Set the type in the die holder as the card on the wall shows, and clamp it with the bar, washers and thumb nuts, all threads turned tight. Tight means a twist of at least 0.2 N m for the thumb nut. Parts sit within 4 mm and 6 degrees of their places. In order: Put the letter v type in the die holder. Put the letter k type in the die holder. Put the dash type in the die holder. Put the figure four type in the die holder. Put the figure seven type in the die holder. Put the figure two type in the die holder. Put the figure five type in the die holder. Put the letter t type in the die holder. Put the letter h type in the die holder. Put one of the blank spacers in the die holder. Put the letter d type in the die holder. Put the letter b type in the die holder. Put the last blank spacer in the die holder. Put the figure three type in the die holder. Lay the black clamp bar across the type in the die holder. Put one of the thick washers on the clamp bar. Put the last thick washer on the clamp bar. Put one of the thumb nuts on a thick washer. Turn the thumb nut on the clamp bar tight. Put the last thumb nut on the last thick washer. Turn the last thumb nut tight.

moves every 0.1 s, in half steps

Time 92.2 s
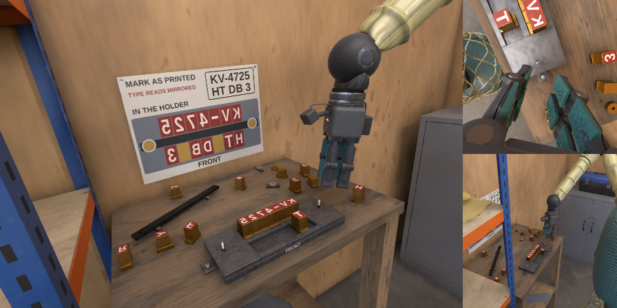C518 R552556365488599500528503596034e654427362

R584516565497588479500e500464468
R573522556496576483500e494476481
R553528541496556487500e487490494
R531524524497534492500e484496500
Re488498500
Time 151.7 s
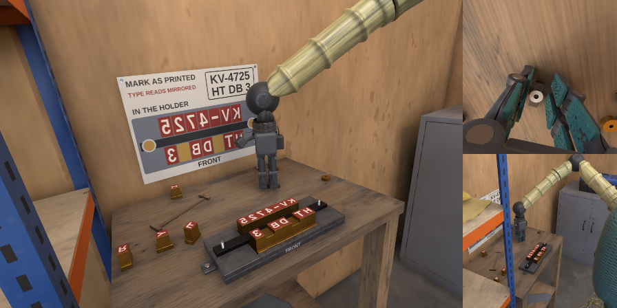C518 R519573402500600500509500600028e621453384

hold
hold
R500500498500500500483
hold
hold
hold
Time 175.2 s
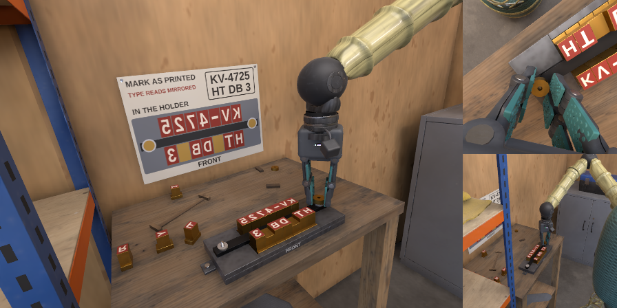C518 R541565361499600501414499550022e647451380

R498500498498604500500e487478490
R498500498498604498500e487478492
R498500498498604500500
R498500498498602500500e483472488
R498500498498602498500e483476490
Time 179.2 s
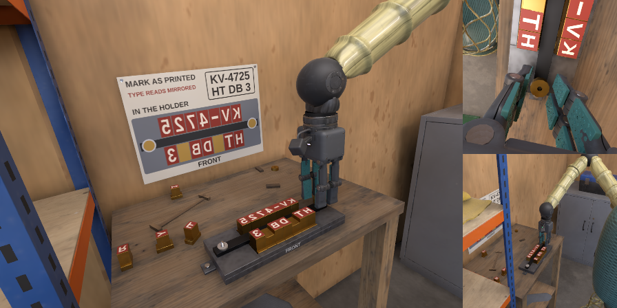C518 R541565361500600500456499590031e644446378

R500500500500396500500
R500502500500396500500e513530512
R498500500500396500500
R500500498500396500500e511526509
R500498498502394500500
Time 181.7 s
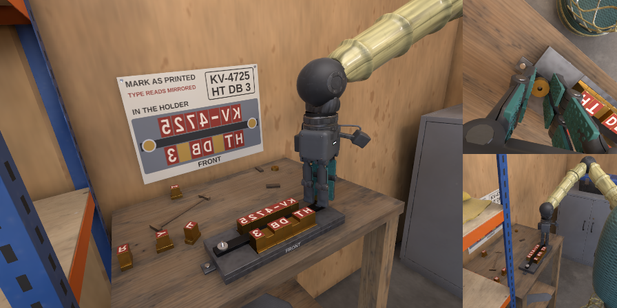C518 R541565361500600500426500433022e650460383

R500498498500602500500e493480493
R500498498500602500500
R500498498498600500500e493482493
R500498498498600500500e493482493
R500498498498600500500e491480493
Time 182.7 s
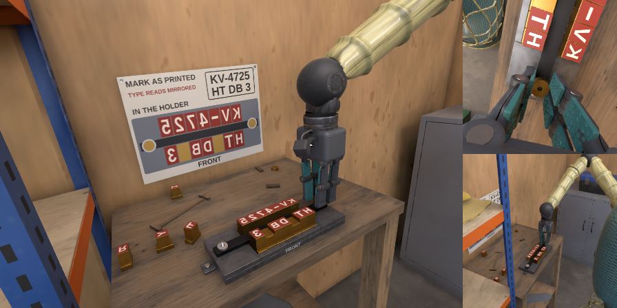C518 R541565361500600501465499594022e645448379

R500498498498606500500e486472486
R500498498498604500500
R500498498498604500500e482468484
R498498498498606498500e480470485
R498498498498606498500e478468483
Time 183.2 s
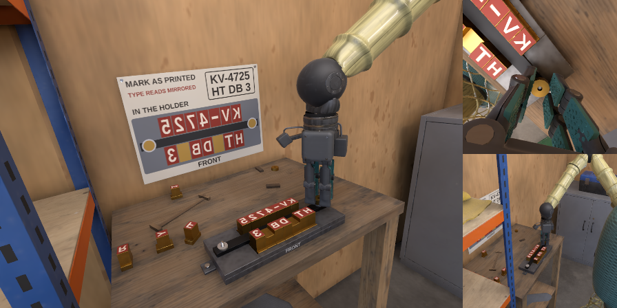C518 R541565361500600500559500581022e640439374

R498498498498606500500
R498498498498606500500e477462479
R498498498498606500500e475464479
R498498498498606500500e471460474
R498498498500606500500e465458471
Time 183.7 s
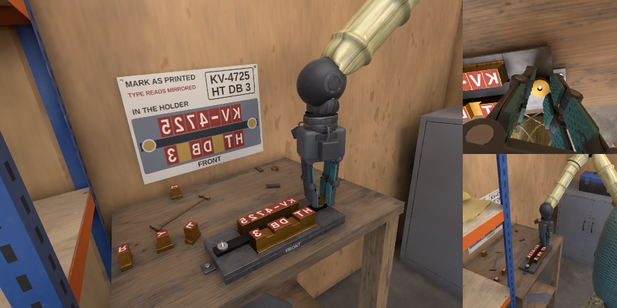C518 R541565361500600500600500494022e632428368

R499498496500606500500
R499498496498606500500e457452462
R499498496498604498500e455456460
R498498498498596498500
R499498496500578498500
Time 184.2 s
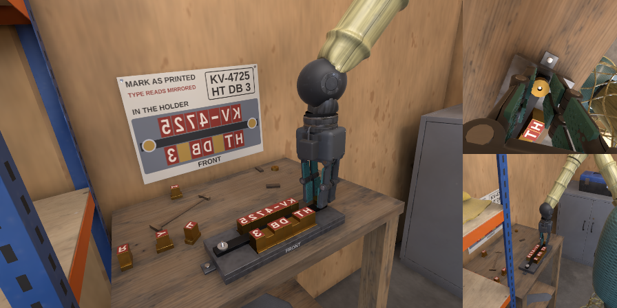C518 R541565361500600500553500415022e620416358

R499498496500552500500
R498498498500522500500
hold
R498498498500500500500
hold
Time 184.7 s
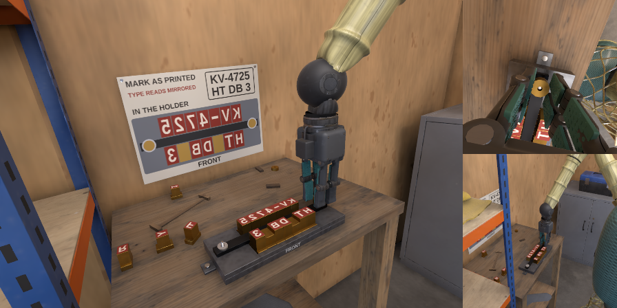C518 R541565361500600501539501408022e615412353

hold
R498498498500484500510
R498498498500464500509
R498498498500432500500e540530535
R500500498500408500500
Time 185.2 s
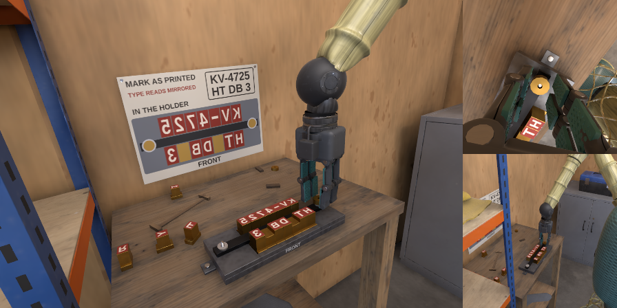C518 R541564361500600501569500428031e619415357

R502502500500398500500e554550547
R500500500500394500500
R500498500500394500500e547550538
R500500500500396500500
R500502500500396500500e538548533
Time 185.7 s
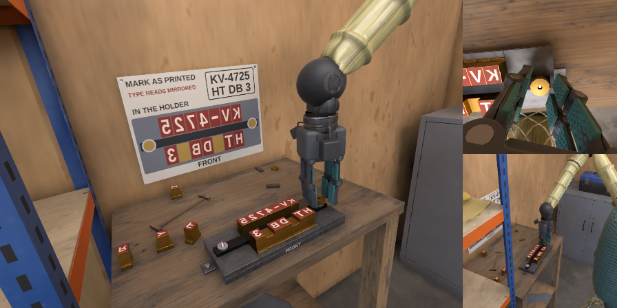C518 R541565361500600500598500518031e632428368

R498500500500394502500
R498500500500394500500e531542526
R500500500500396500500
R500500500500396500500e525536521
R500500498502396502500
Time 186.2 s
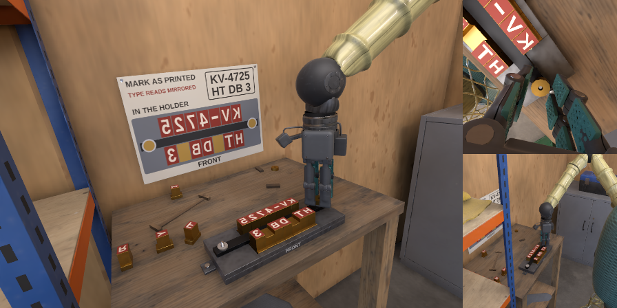C518 R541565361500600500538500592031e640439374

R500500500502396502500e520534517
R498500498500396500500e518536516
R498500500500394500500
R500500500500394500500e514530514
R500498500502396500500
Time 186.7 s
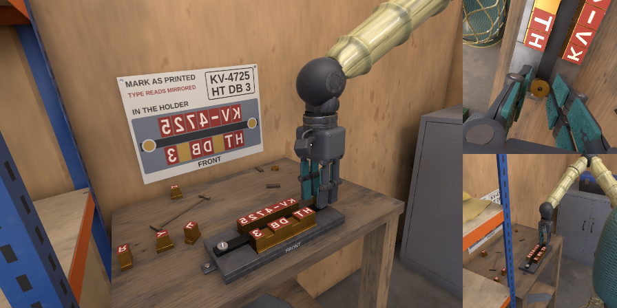C518 R541565361500600500444500583031e645447378

R500500500502396500500e515528512
R498500500500396500500
R500500500500394500500e513528510
R500500498500396502500
R500500498500396500500e511524509
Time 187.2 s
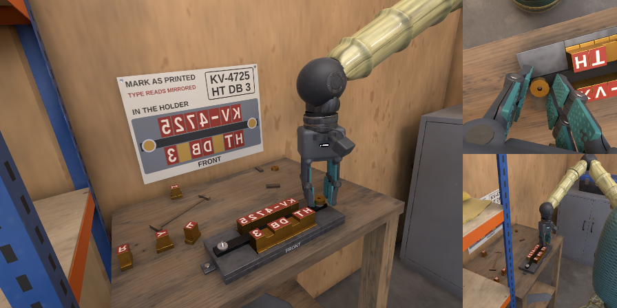C518 R541565361500600500400500499031e648454381

R500500500502396500500
R500500500500396500500e509520507
R500500500500394500500
R498500500500394502500e509522507
R498500500500396500500e509524509
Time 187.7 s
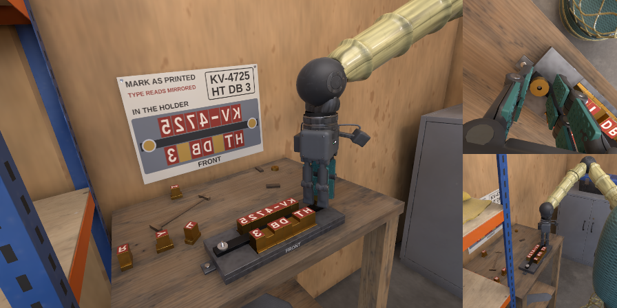C518 R541565361500600500447500415031e650460383

R500500500502398500500
R500500500500414500500e505516505
R500498498500434500500
R500500498500464500500
R498500500500488500500
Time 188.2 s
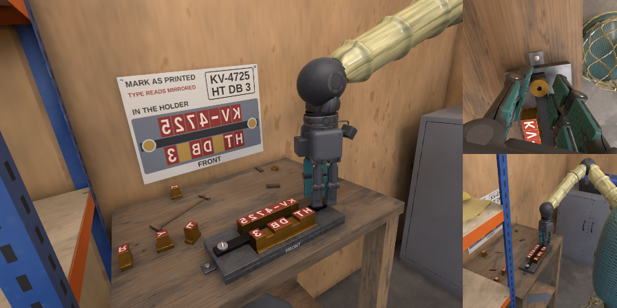C518 R541565361500600500503500400031e652463384

R498500500
hold
R500500500500504500469
R500500498500516500500
R500500498500534500500
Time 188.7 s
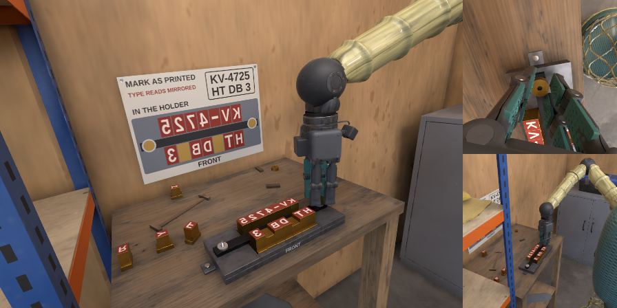C518 R541565361500600500495500400022e651463384

R500500498500562500500e498494498
R500500498500588500500
R500500498500600500500e495486495
R500500498500600500500
R500500498498600500500e493480493
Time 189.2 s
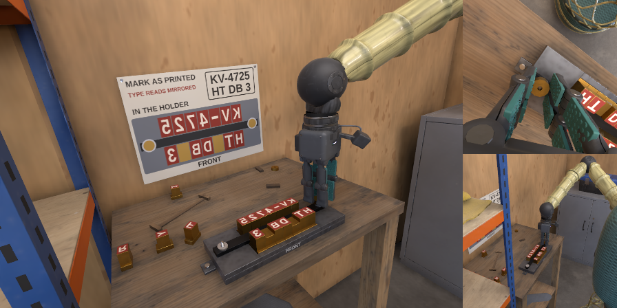C518 R541565361500600501422500437022e650459383

R500500498498602500500e493484495
R500500498498600500500
R500500498498600500500e491482493
R500500498498602500500e491484493
R500500498498602498500e489482493
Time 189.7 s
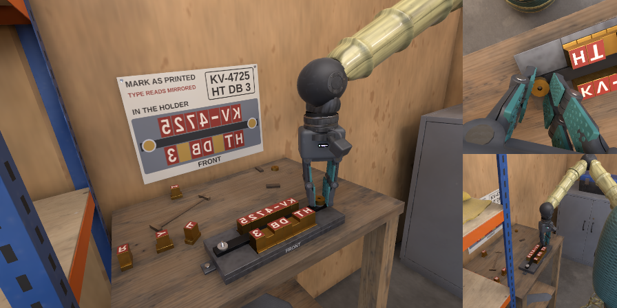C518 R541565361499600500404499527022e648454381

R500500498498602498500
R500500498500604498500e487478492
R500500498500606498500
R500500498498606500500e485472488
R500500498498604500500e487474488
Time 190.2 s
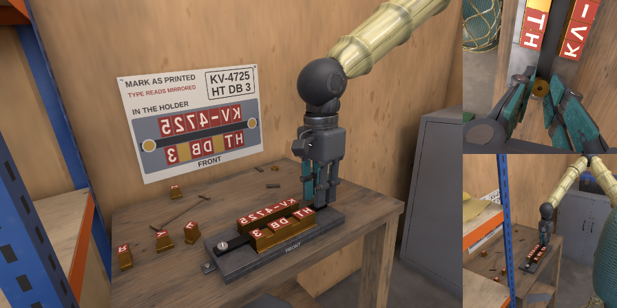C518 R541565361499600501469499595022e645447378

R500500498498604500500e485474488
R500500498498606500500e482470486
R498500498498606500500e480470485
R498500498498606500500e480470485
R498500498498606500500
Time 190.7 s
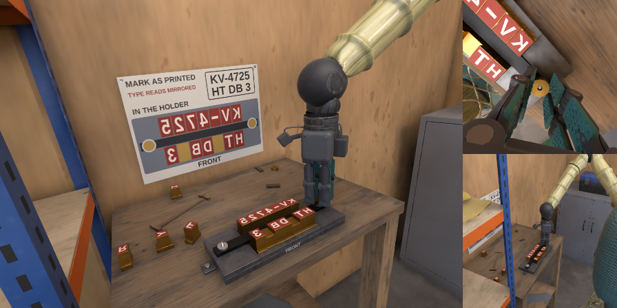C518 R541565361499600501563500577022e640439374

R498500498498606500500e476466481
R498500498498606500500
R498500498498606500500e471462476
R498500498498604500500e469462476
R498500498498606500500e465460471
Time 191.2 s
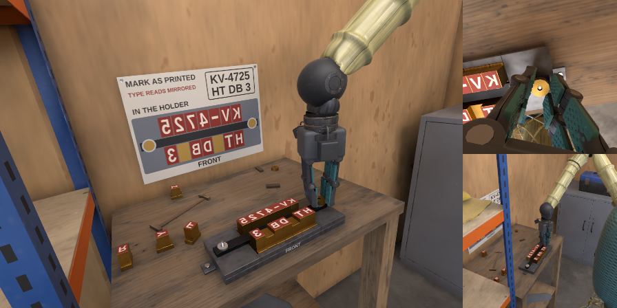C518 R541565361499600501599501489022e632428368

R498500498498606500500
R498500498498606500500e455454462
R499500496498606498500e453456462
R499500496498594498500
R499500496498578498500e441454454
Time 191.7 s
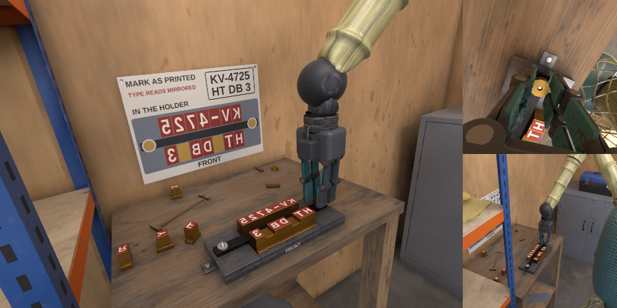C518 R541565361499600500549500413022e620415357

R499500496500552498500e443460456
R498500498500524500500e467478474
hold
hold
R498500498500482500510
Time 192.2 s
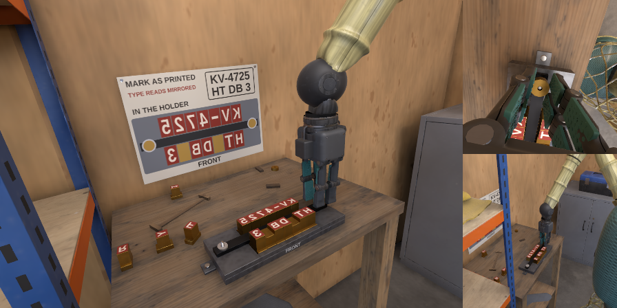C518 R541565361500600501535501406022e612410351

R498500498500462500509
R500500498500432500500e543532538
R500500500500406500500
R502500500500394500500e562552552
R500500500500392502500
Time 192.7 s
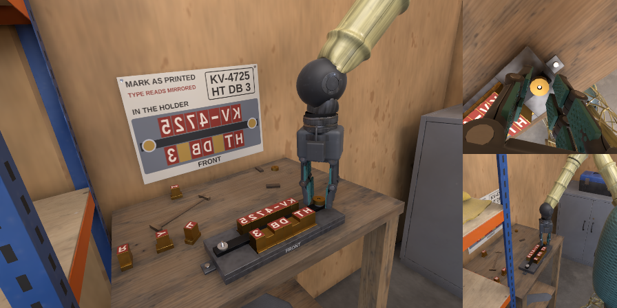C518 R541565361500600500590500457031e623419361

R498500500500392502500e551552541
R498500500500392500500e543550538
R500500500500394500500e538548533
R500500500500392500500e534544531
R500500500502392500500e531542526
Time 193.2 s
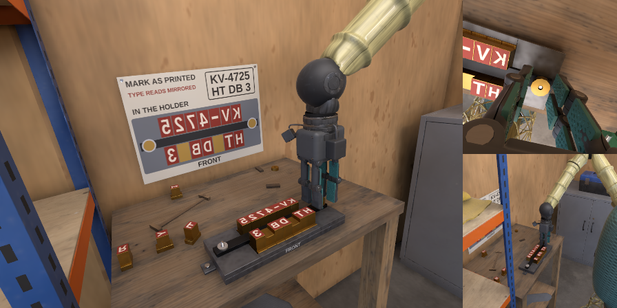C518 R541565361500600500584500555031e635432370

R500500500502392500500
R500500498500396500500e525538521
R498500498500398500500
R500500500500398502500e522534517
R500500500500396502500e522536517
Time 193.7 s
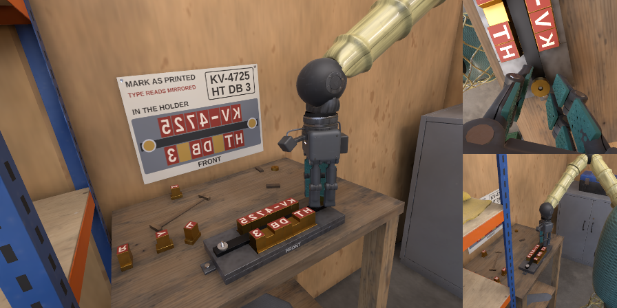C518 R541565361500600500500500600031e642442376

R500500500500396500500e518534516
R498500500502398500500
R498500500502398500500e513528512
R500498498500398500500
R502500500500398500500e515528510
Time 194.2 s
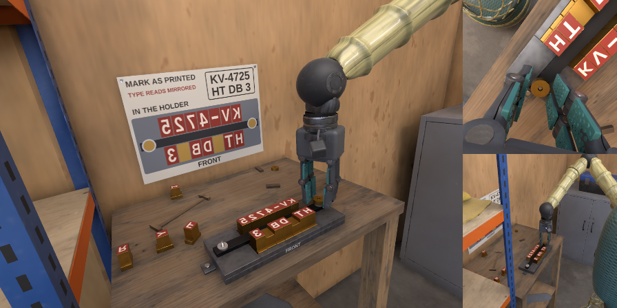C518 R541565361500600500418500557031e646450379

R500500500500396500500
R498502498500396500500e511526511
R498500500500398502500
R500500500500398502500e511522507
R500500500502396500500e509520507
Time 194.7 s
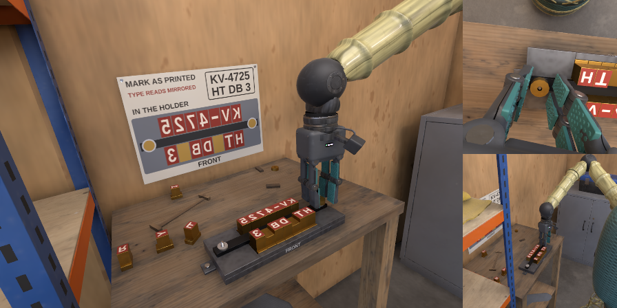C518 R541565361500600500407500464031e649456382

R500500500502398500500
R500500498500398500500e509522507
R498498498500398500500
R500500500500398500500e507520507
R500500500500400500500
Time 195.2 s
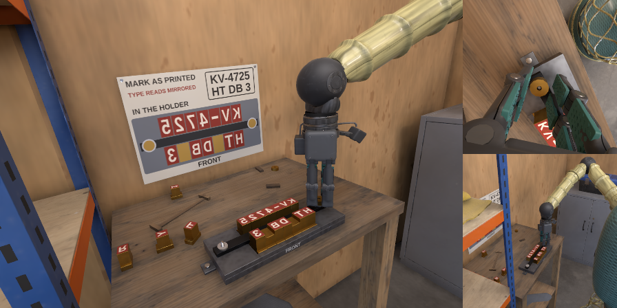C518 R541565361500600500477500403031e651461383

R500500500500416500500e507516505
R500500500500436500500
R498500500500466500500
hold
hold
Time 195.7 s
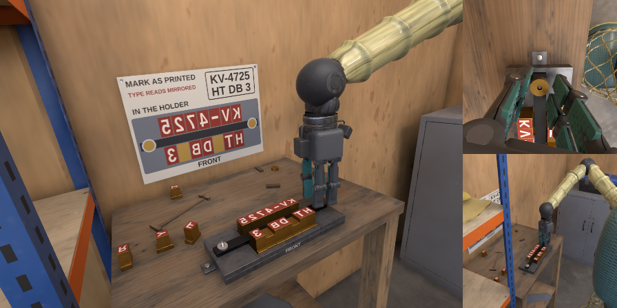C518 R541565361500600500516500401031e651463384

R500500500500500500500
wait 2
R500500498500516500469
R498500498500536500500e500498500
R498500500500562500500
R498500498500586500500e495486495
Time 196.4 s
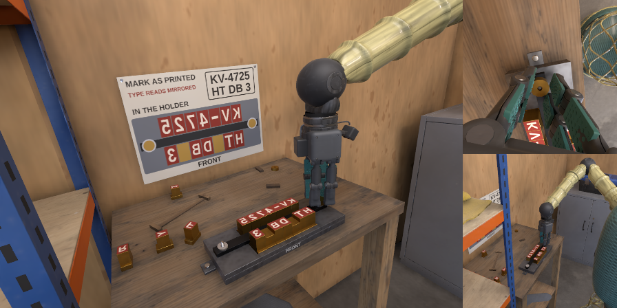C518 R541565361500600500489500401022e651462384

R498500498500598500500
R498500498500600500500e495484495
R498500498500602500500
R498500498498602500500e493484495
R498500498498600500500
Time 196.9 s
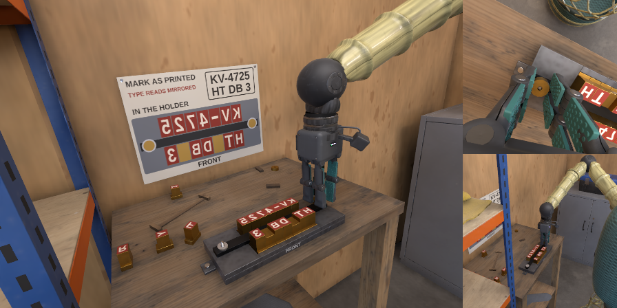C518 R541565361500600500413500451022e649457382

R498500498500600500500e493482495
R498500498500602500500
R498500498498602500500e491480493
R498500498498602500500e491482493
R498500498498604500500
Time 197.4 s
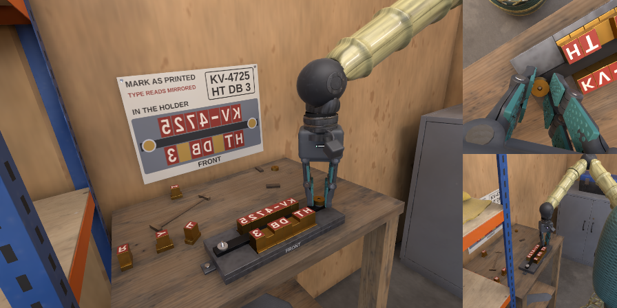C518 R541565361500600500410500543022e647452380

R498500498498604500500e487476490
R498500498498606500500e487478490
R498500498498606500500e485476490
R498500498498606498500e483474490
R498500498498604498500
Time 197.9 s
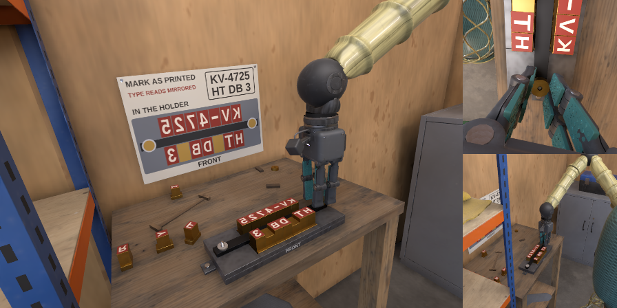C518 R541565361500600501486499599022e643444377

R498500498498606500500e482470484
R498500498500606500500e484472486
R498500498498606500500
R498500498498606500500e476462481
R499500496500604500500e475464479
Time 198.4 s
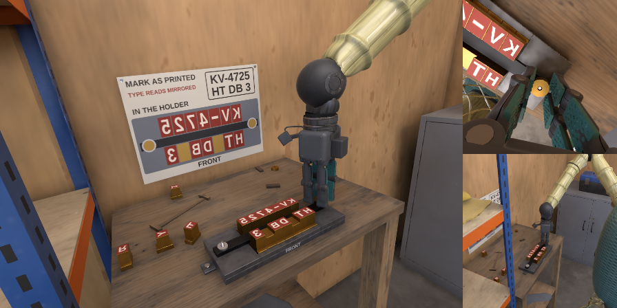C518 R541565361500600500576500565022e637435372

R499500496500606500500
R499500496498606500500e467458474
R499500496498604500500e467462474
R499500496498604500500e462458469
R499500496498606500500e456456464
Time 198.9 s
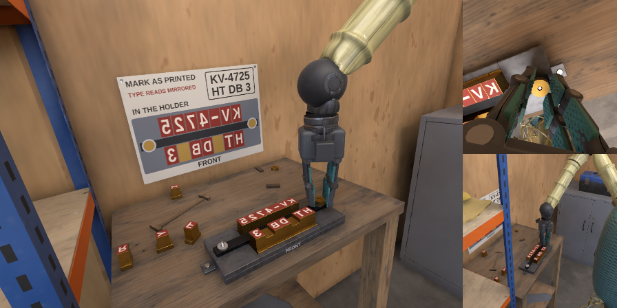C518 R541565361499600500596501472022e628423365

R499500496498606498500e451454461
R499500496498596498500
R499500496498578500500e456466466
R499500496500552500500
R499500496500522500500
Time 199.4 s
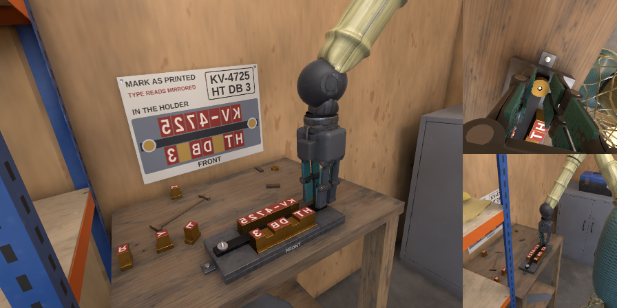C518 R541565361500600501548501412022e617413355

hold
R499500496498500500500
hold
hold
R499500496500484500510e515514512
